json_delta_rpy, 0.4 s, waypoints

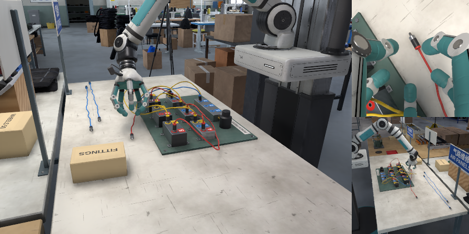R 636 12 85, 9 61 -79, -10 -78 -61, 56, tips 0 -36 147, 34 -11 146, 21 29 147, -21 29 147, -34 -11 146. Base. Camera 791 914 437, -31 -87 -39, -94 34 0

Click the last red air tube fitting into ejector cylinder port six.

{"arm": {"position": {"x": 3.8, "y": -3.1, "z": -9.5}, "rotation": {"roll": 2.0, "pitch": 0.0, "yaw": -0.6}, "thumb": {"thumb_x": 0.0, "thumb_y": 0.5, "thumb_z": -0.1}, "index": {"index_x": 0.1, "index_y": -0.1, "index_z": 0.0}, "middle": {"middle_x": -0.1, "middle_y": 0.1, "middle_z": 0.1}, "ring": {"ring_x": 0.1, "ring_y": 0.2, "ring_z": -0.3}, "little": {"little_x": 0.1, "little_y": 0.0, "little_z": 0.0}}}
